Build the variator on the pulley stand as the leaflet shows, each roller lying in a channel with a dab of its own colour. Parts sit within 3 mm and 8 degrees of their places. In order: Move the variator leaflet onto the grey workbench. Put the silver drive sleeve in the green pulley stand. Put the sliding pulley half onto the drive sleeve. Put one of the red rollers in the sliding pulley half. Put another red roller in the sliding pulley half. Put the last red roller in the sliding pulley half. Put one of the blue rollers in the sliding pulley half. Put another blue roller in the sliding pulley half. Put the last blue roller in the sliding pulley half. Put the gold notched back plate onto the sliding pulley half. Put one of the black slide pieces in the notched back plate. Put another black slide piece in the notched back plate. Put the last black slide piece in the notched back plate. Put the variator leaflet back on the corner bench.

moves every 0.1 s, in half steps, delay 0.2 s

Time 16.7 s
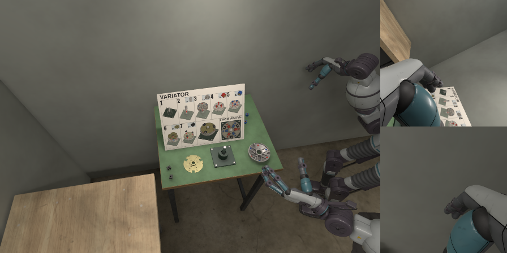C554 R659704474454588511522500598119t521486652i530630654m506630655e749746434 L590697343475486596597500525119t521513652i530370654m506370654e726688245

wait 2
B500501499
B500503498
B500505497
B500507496
B500508495
B500510494
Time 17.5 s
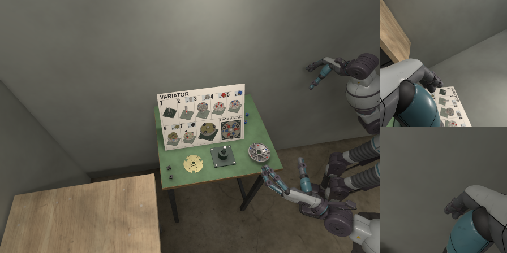C554 R659704474454588511522500597119t521486652i530630654m506630655e749746433 L589697343476486596597500524119t521513652i530370654m506370654e725688244

B500511493
B500513492
B500514491
B500516490
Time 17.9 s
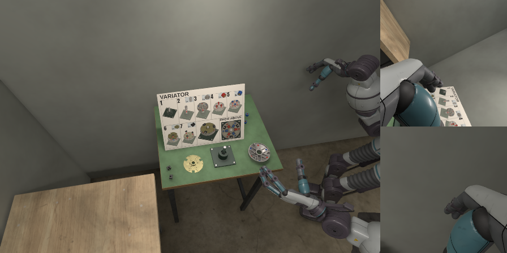C554 R659704472454588512524500597119t521486652i530630654m506630655e749746429 L587697342477486596597500523119t521513652i530370654m506370654e721688241

B501517489
B501519488
B501520487
B500521486
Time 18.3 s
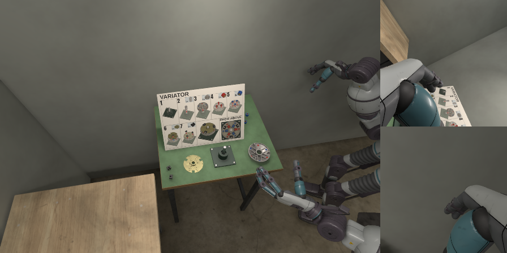C554 R659704468455588513527500596119t521486652i530630654m506630655e747746424 L584697340480486597598500520119t521513652i530370654m506370654e715688236

B500523485
B500524484
B500526483
B501527483
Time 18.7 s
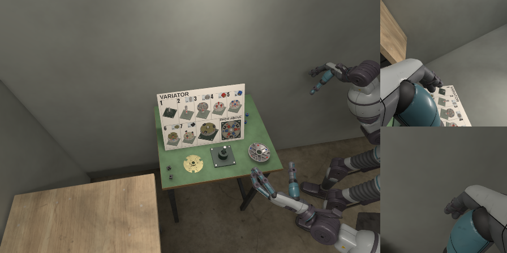C554 R659704464455588514530500595119t521486652i530630654m506630655e745746416 L579697339484486598599500516119t521513652i530370654m506370654e706688230

B501529482
B501530481
B500531480
B501531480
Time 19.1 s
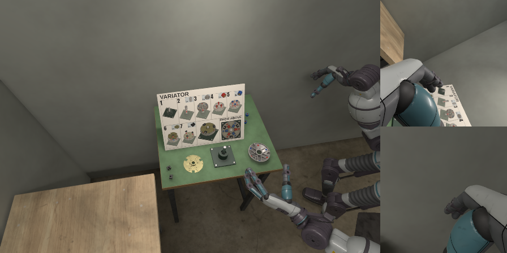C554 R659704459456588517535500594119t521486652i530630654m506630655e743746406 L572697338488486598599500512119t521513652i530370654m506370654e694688222

B501532479
B501534478
B501536477
B501536477
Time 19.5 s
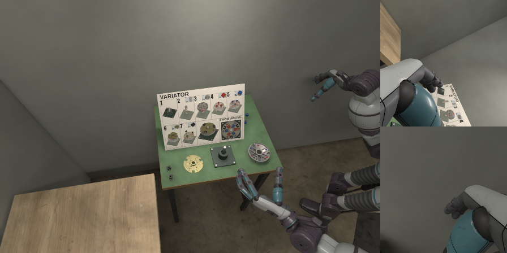C554 R658704452457588519540500592119t521486652i530630654m506630655e739746395 L565697336494486599600500506119t521513652i530370654m506370654e680688214

B501537476
B501538476
B501539475
B501539475
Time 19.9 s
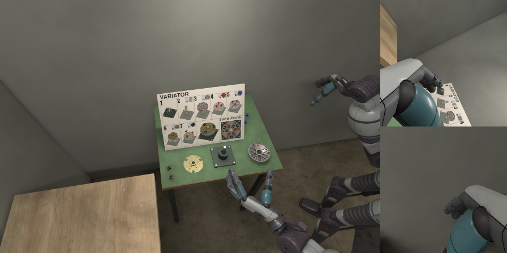C554 R656704445458588522546500589119t521486652i530630654m506630655e734746383 L556697335501486599600500499119t521513652i530370654m506370654e663688206

B501540474
B501541474
B501542473
B501542473
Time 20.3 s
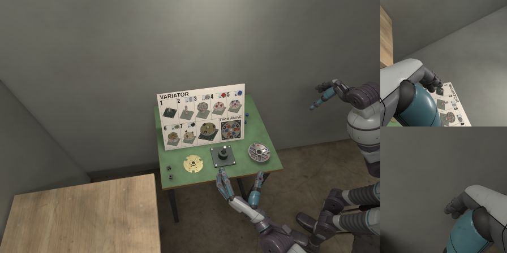C554 R654704437460588525552500585119t521486652i530630654m506630655e727746369 L547697335508486599600500492119t521513652i530370654m506370654e644688198

B501543472
B501543472
B502543472
B502544472
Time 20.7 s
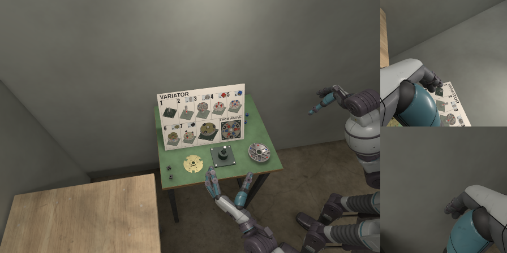C554 R652704428462588528559500581119t521486652i530630654m506630655e719746356 L537697335515486598599500485119t521513652i530370654m506370654e623688192

B502544472
B501544472
B501544472
B501545471
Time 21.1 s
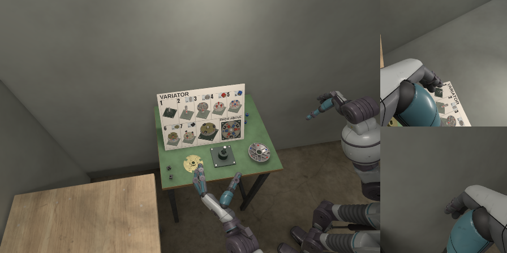C554 R648704420464588531565500576119t521486652i530630654m506630655e709746342 L526697336523486596597500477119t521513652i530370654m506370654e601688186

B501545471
B501545471
B502545472
B502544472
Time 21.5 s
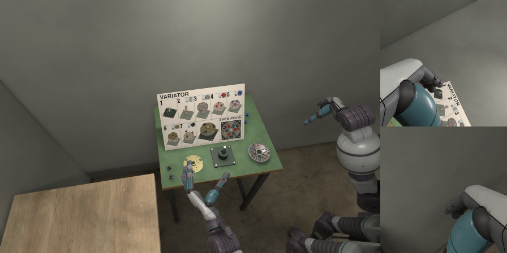C554 R644704412467588534571500571119t521486652i530630654m506630655e699746329 L515697338530486594595500469119t521513652i530370654m506370654e578688183

B501544472
B501544471
B501544471
B502543472
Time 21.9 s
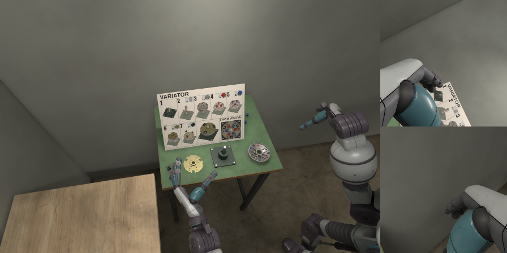C554 R639704404470588536576500565119t521486652i530630654m506630655e687746318 L505697341538486592592500462119t521513652i530370654m506370654e555688181

B501543473
B501543473
B501542473
B502541473
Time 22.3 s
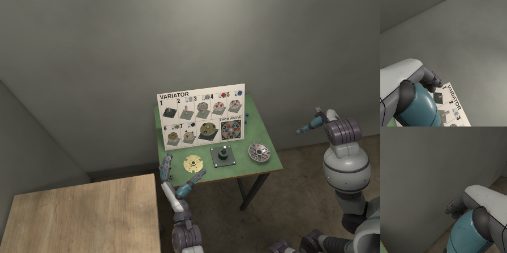C554 R634704397473588538581500559119t521486652i530630654m506630655e675746307 L495697344545486588589500455119t521513652i530370654m506370654e532688181

B501541474
B501540474
B501539475
B501538475
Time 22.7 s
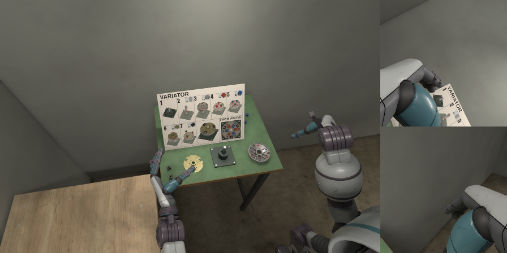C554 R628704390475588540585500552119t521486652i530630654m506630655e662746298 L486697348552486585585500448119t521513652i530370654m506370654e511688183

B501538476
B501537476
B501536477
B501535478
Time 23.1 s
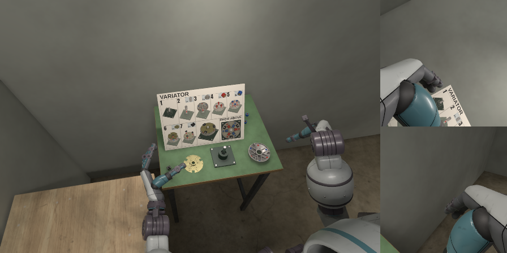C554 R622704385478588542589500546119t521486652i530630654m506630655e650746290 L477697353557486581581500442119t521513652i530370654m506370654e491688186

B501534479
B501533479
B501532479
B501530480
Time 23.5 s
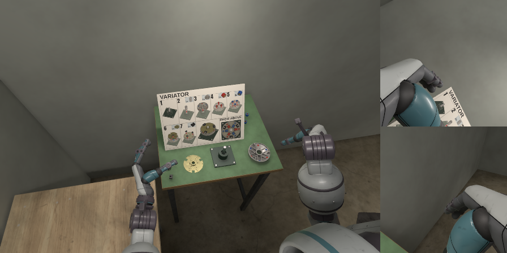C554 R617704380481588543591500541119t521486652i530630654m506630655e638746283 L470697357562486577578500437119t521513652i530370654m506370654e473688190

B500529481
B500528482
B500527483
B501525484
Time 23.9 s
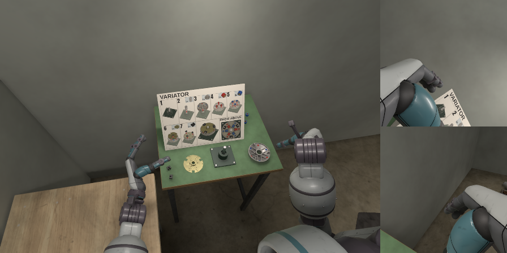C554 R612704376484588544594500535119t521486652i530630654m506630655e628746279 L464697362567486573574500433119t521513652i530370654m506370654e457688194

B501524485
B501523485
B500522486
B500520487
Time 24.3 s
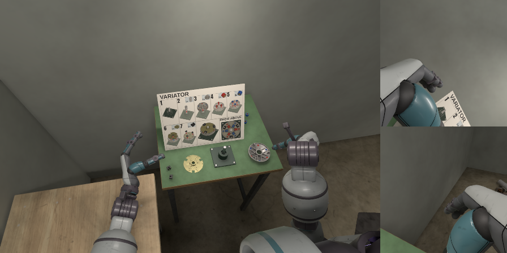C554 R607704373486588545595500531119t521486652i530630654m506630655e619746275 L459697365570486570571500429119t521513652i530370654m506370654e445688198

B500518489
B500517489
B500515490
B500514491
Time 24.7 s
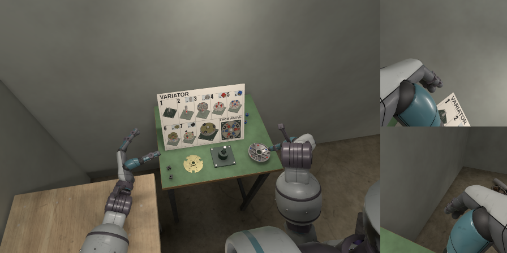C554 R604704371487588545596500527119t521486652i530630654m506630655e611746272 L455697369572486568568500427119t521513652i530370654m506370654e435688202

B500512492
B500511493
B500509494
B500508495
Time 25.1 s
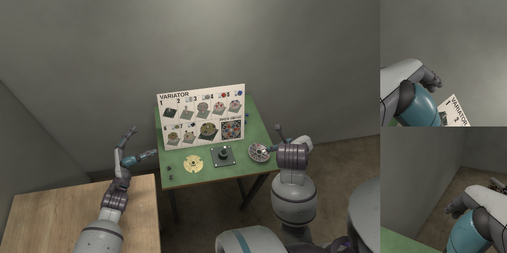C554 R601704369489588546597500525119t521486652i530630654m506630655e606746271 L453697371574486566566500425119t521513652i530370654m506370654e428688205

B500506496
B500504497
B500502499
hold
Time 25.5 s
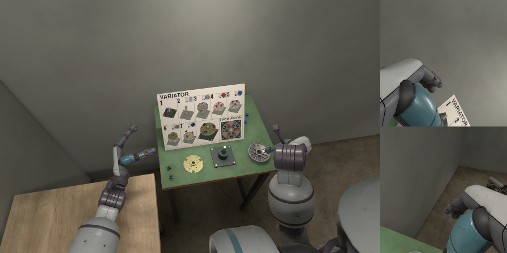C554 R600704369489588546597500523119t521486652i530630654m506630655e603746270 L451697372575486565565500424119t521513652i530370654m506370654e424688207

hold
hold
R508496510505500497500e530504511 L505490515t500497501i500503501m500503500
R515494522512498492500e566508523 L509478531498500500500t500494501i500507501m500507500
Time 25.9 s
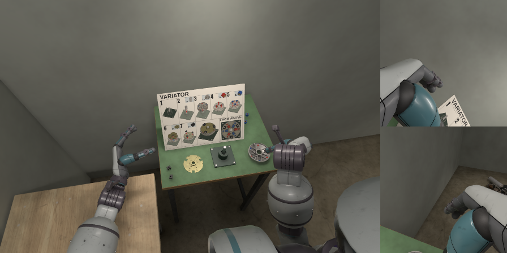C554 R600704368489588546597500523119t521486652i530630654m506630655e603746269 L451697372575486564565500424119t521513652i530370654m506370654e423688207

R526490537519498488500e592510527 L517462549496502499500t500490501i500510501m500510500
R532488546524496485500e588506518 L525454559492502500500t500489501i500510500m500511500
R533478553531494482500e584502509 L531438569492502500500t500489500i500509500m500511500
R533476555533492483500e589500504 L533436569492502500500t500489500i500510500m500511500
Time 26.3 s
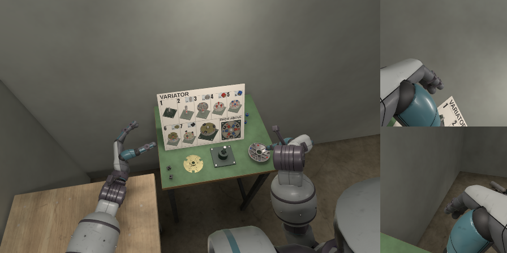C554 R602703372493585552597493524119t521486652i530630654m506630655e614747273 L453694378575487564565498424110t522507653i530378655m506376654e422689212

R529474554533490481500e608496512 L536430568491502502500t500490500i500511500m500511500
R527472553533488483500e610490511 L541424565489504504500t500490500i500510500m500511500
R525472553533486483500e602488503 L544420559487506505500t500489500i500510500m500511500
R521472550532482485500e595486497 L545416553486506507500t500490500i500510500m500511500
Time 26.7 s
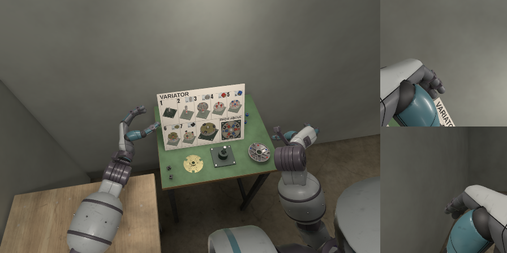C554 R609698384500573568594476525119t521486652i530630654m506630655e632747276 L459681392577490563563494423083t522494653i530391655m506390654e419689225

R514472546532480485500 L545416545486506509500t500491500i500511500m500511500
R509472543532478485500 L547412537485506511500t500491500i500511500m500512500e476454570
R505472540530476486500 L549406530485506513500t500491500i500507500m500506500e487472567
R504478538527472488500 L553408520482508514500t500491500i500506500m500505500e498488571
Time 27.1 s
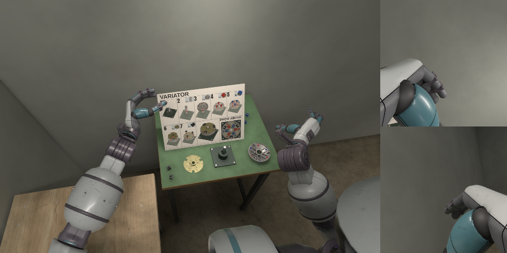C554 R613692395500557582587459529119t521486652i530630654m506630655e651744277 L469665403579499561560489421058t522482654i530403655m506404655e412679240

R501480533525470487500 L554404508481508518500t500500499e500490572
R498484528524468487500 L550404495481508522500t501491498i500510498m500506499e505492577
R494488525519466488500 L548406478480508526500t500499500i500502500m500502500e500476574
R495490523517466489500 L542410469477508528500t500497500i500503500e501472576
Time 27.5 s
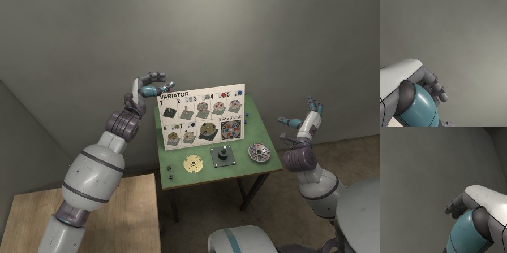C554 R613686403489541591576445534119t521486652i530630654m506630655e670738277 L479647407582514556558486420041t522473653i530412655m506412655e410675254

R494494517513464489500 L531426464480506526500t500490498i500505499m500503499e498464561
R493500513510462490500 L520446468485504519500t499500500i500498500m500499500
R494506509507462489500 L509472479491502512500
R497510503502462490500 Lm500498501
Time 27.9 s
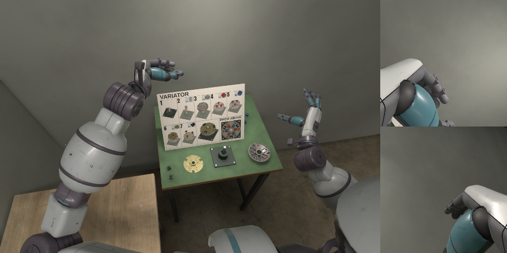C554 R611683408471532590562435543119t521486652i530630654m506630655e688729276 L487630402580535549557484419032t522468653i530417654m506415654e411670269

R500512500498460489500
R503516497496460491500 L498500502
R510520494492462490500
R512522491490464491500
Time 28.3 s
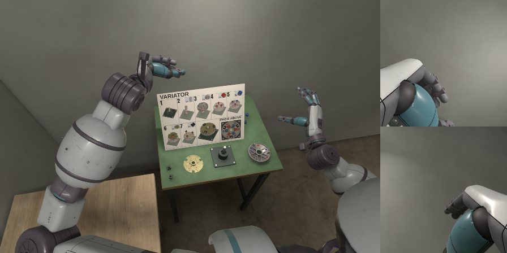C554 R609685409451533581544430556119t521486652i530630654m506630655e706715276 L488627399578542547557483419036t521470653i530414654m506414655e410666271

R515518489488470491500
R513518489487478493500
R508508494493486496500
R503504497
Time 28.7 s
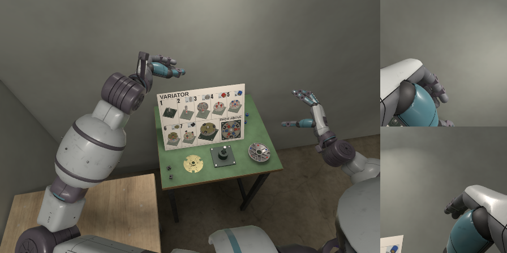C554 R610689406436541564525432569119t521486652i530630654m506630655e722697277 L488627399578541547557484419036t521470653i530414655m506414655e410666271

hold
hold
hold
hold
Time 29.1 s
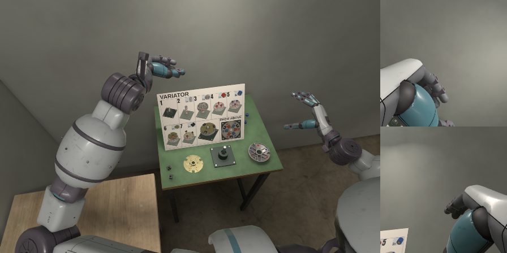C554 R611691405433545559519434572119t521486652i530630654m506630655e726691277 L488627399578541547557483419036t521470653i530414655m506414655e410666271

R498498502
R494494501502498500500
R487488501502494500500
R482486500504490499500
R477482501504488499500e503490521
R473482500504486501500e503488523
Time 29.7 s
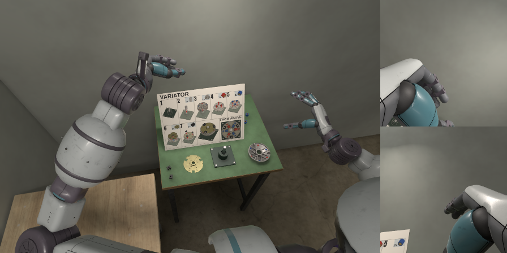C554 R610690405432544558518433572119t521486652i530630654m506630655e726691278 L488627399578541547557484419036t521470653i530414655m506414655e410666271

R471476500504482501500e504484528
R467472499506480499500e503482530
R466476496506478499500e503480533
R464472494507476497500e505478534
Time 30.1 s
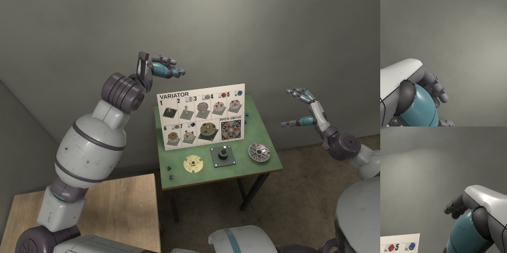C554 R605685405426542553511431571119t521486652i530630654m506630655e726689282 L488626399578541547557484419036t521470653i530414655m506414655e410666271

R465474492503476495500e504474536
R465476490503474495500e504472536
R467476490503472495500
R472484489502472492500
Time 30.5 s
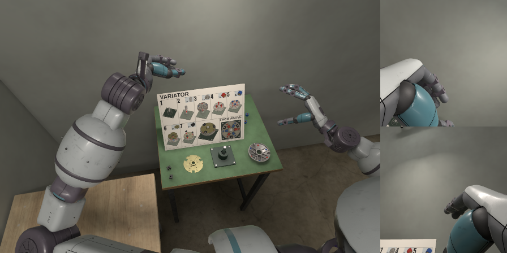C554 R597680403420542542498428569119t521486652i530630654m506630655e727684289 L488627399578542546557483419036t521470653i530414655m506414655e410666271

R476486486498474489500
R480488487499474487500
R487490487497474485500e509454533
R492496488496476483500e505458530
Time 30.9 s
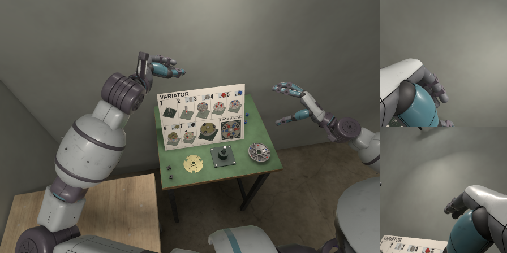C554 R591677401416546527482428567119t521486652i530630654m506630655e728678296 L488627399578541547557483419036t521470653i530414655m506414655e410666271

R500496490494478480500e508454527
R506500491494480480500
R512504492492482480500
R516504493491484477500
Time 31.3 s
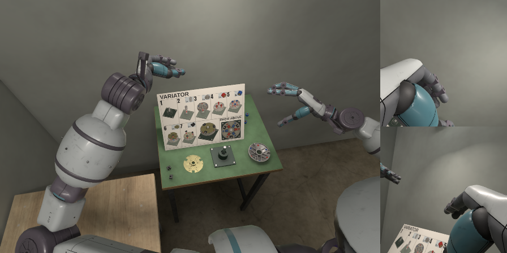C554 R589676397418556512463433564119t521486652i530630654m506630655e729669303 L488627399578541547557484419036t521470653i530414655m506414655e410666271

R523504497491486477500
R527506498491488477500
R529508498491492477500
R533506501491494477500e509458506
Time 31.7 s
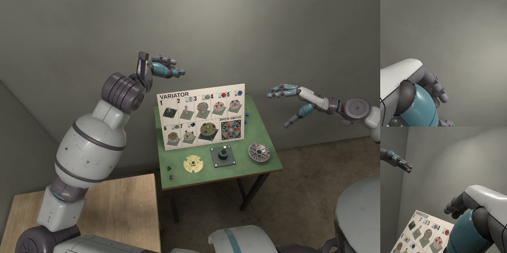C554 R593677396427568500447443562119t521486652i530630654m506630654e731661306 L488627399578541547557484419036t521470653i530414655m506414655e410666271

R534506502490496479500e507462506
R534504502492498482500e505468503
R533506501492498482500e506474501
R530502503493500484500e504476501
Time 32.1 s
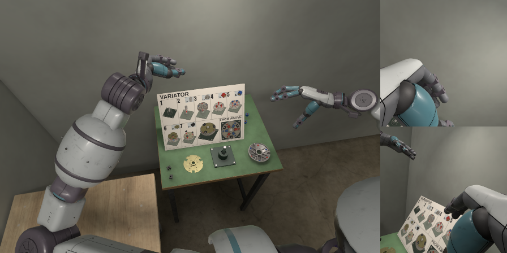C554 R600679395438578492436456563119t521486652i530630654m506630654e732653308 L488627399578541547557484419036t521470653i530414655m506414655e410666271

R528502504493500486500e502480502
R524502503494500488500e504480499
R520502503496500491500e502486498
R516500502497502493500
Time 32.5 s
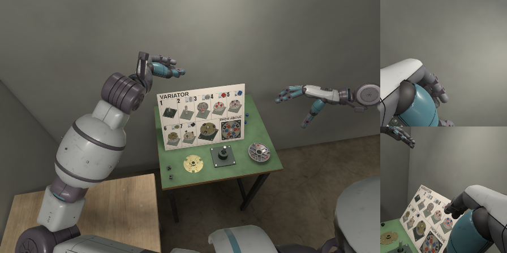C554 R606680396447584487432466565119t521486652i530630654m506630654e733649307 L488627399578541547557484419036t521470653i530414655m506414655e410666271

R510500500497500495500
hold
R500500500500500498500
hold
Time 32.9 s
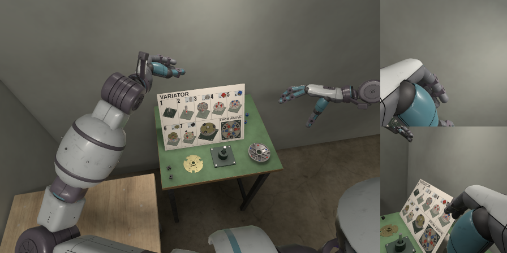C554 R610680396451586485430472566119t521486652i530630654m506630654e734646307 L488627399578541547557484419036t521470653i530414655m506414655e410666271

hold
hold
hold
L500502502
L501504506498502500500
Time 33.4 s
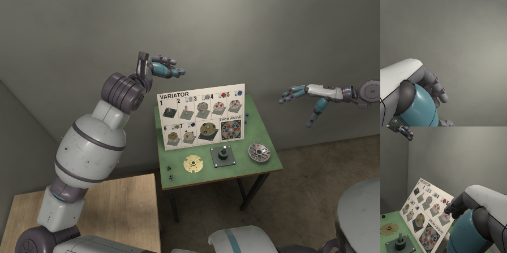C554 R610680396452586485430472566119t521486652i530630654m506630654e734646307 L488627399578541547557484419036t521470653i530414655m506414655e410666271

L502508511
L502510517496504501500
L503514523493504503500
L506518528491506502500e507498530
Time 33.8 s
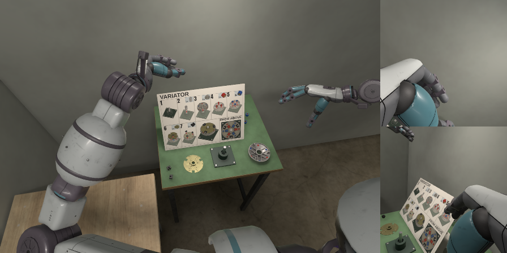C554 R610680396452586485430472566119t521486652i530630654m506630654e734646307 L488628400579542545556483419036t521470653i530414655m506414655e410666272

L509522533489506502500e507496534
L510524537489508504500e509496541
L514524538488510506500e514496548
L519526541488512506500e517492551
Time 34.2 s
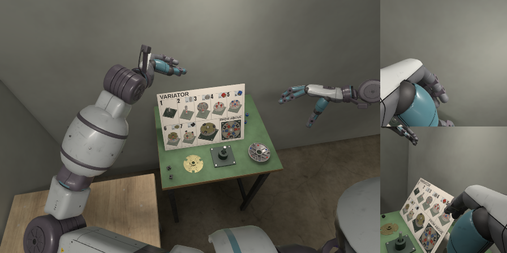C554 R610681396452586485430472566119t521486652i530630654m506630654e734646307 L490632406580546539553478418036t521470653i530414655m506414655e412666278

L525528545487514505500e520488556
L527530545486514507500e521484560
L531528546486516509500e522480565
L535528545485518511500e526474567
